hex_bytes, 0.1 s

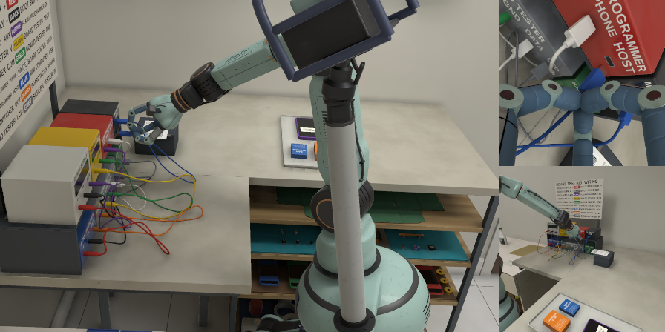R -263 678 1289, -78 63 0, -31 -39 87, 0, tips 0 -8 133, 6 3 131, -7 6 133. Base. Camera 1683, 3 51 86, 100 -6 0

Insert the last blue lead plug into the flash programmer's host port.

81F81082080382B820FFF800800800800800800800800800800800800
